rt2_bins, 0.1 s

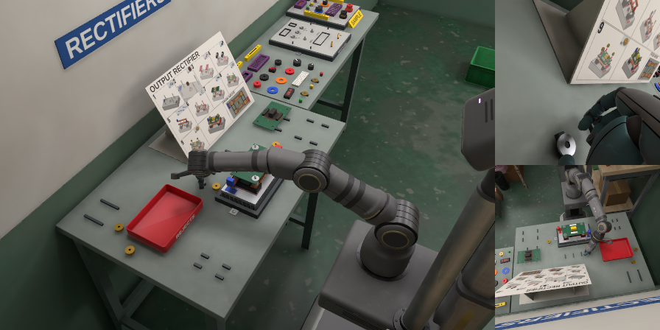R 654 28 15, 0 0 -100, 51 -86 0, 19, tips 14 17 91, 14 61 91, 6 36 62. Base. Camera 65 777 1032, 35 -62 -71, -87 -49 0

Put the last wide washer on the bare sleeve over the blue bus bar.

0 128 127 128 128 128 128 194 128 128 128 128 128 128 128 128 128 128 128 128
